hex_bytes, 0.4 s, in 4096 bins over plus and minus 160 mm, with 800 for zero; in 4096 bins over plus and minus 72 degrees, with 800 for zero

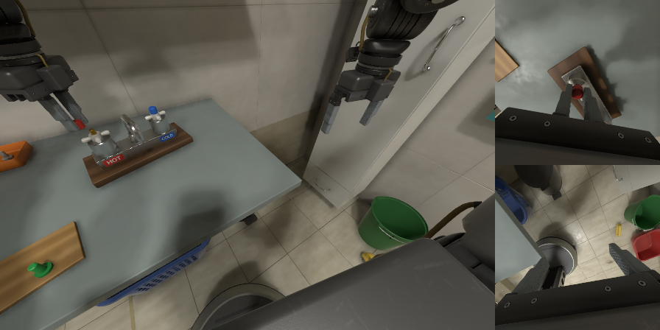R 251 225 367, 0 100 0, 95 0 31, 110. L -397 202 338, 0 100 0, 0 0 100, 20. Base. Head -18 45. Camera 343, 0 71 70, 100 0 0

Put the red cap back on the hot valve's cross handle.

80080080080080080000075782581D800800800FFF800800800800800
